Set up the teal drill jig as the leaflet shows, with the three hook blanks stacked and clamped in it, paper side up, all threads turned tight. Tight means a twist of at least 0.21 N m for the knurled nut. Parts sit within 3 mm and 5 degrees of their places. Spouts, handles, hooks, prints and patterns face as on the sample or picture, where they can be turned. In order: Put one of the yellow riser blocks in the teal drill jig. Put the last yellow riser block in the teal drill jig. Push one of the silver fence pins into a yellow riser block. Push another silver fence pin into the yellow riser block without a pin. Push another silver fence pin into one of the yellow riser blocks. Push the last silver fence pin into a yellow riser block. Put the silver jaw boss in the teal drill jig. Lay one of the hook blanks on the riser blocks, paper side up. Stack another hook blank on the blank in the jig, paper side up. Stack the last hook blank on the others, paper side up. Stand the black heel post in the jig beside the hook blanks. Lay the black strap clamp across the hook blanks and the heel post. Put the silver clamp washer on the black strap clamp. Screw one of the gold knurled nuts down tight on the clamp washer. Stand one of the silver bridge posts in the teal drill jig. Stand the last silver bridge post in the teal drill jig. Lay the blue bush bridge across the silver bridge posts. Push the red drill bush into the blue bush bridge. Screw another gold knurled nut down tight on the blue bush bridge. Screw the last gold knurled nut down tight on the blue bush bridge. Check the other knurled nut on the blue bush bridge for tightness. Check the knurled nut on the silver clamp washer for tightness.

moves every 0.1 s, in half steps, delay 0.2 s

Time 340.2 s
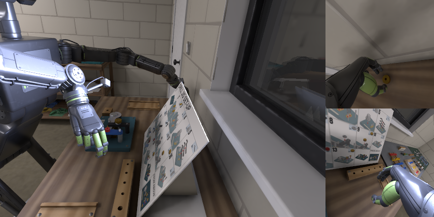C525 R450589364500600500569500427051t515514624i524579625m506579625r490541566l479539559e396513323 L532608508500600500416500446040t515481624i524426626m506425626r490460566l479461559e440548525

R502496457500464500500
R504498454502464499500e436530454
R503500448502464499500e431542454
R504500437500464500500
R507498422499466498500
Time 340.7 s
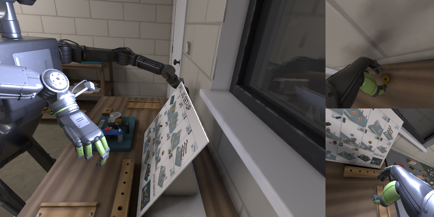C525 R451588353500600500589501454051t515514624i524579625m506579625r490541566l479539559e380518311 L532608508500600500416500446040t515481624i524426626m506425626r490460566l479461559e440548525

R510498410499468498500e434538474
R508498411500480500500e449536481
R505500420500492500500e465520489
R503500446e484512495
R502498470e493506498
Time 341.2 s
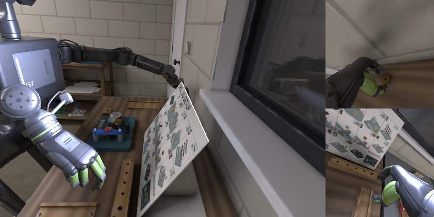C525 R454589329500600500598501478051t515514624i524579625m506579625r490541566l479539559e361529302 L532608508500600500416500446040t515481624i524426626m506425626r490460566l479461559e440548525

R500498487
hold
hold
L498498501
hold
hold
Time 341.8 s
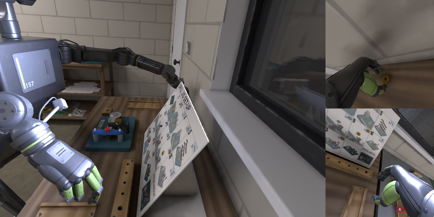C525 R454589325500600500598500478051t515514624i524579625m506579625r490541566l479539559e359529302 L532608508500600500416500446040t515481624i524426626m506425626r490460566l479461559e440548525

R499498503
R499498504
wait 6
L498502501
L497506499
L499516498
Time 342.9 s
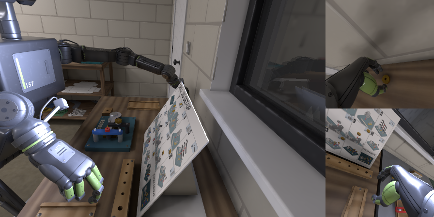C525 R454589325500600500598500478051t515514624i524579625m506579625r490541566l479539559e360529302 L532608508500600500416500446040t515481624i524426626m506425626r490460566l479461559e440548525

L501524497501500502500
L499524498
L497518499
L498510501
L498504501
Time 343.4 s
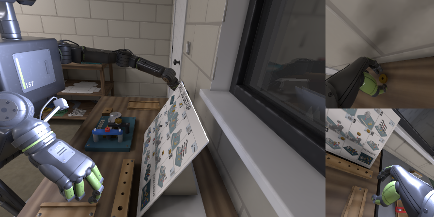C525 R455589325500600500598500478051t515514624i524579625m506579625r490541566l479539559e360529302 L532614507499600500416500446040t515481624i524426626m506425626r490460566l479461559e441551523

hold
hold
L498498501
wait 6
Lt500494500i500507500m500506500
hold
Lt500494500i499508500m500506500
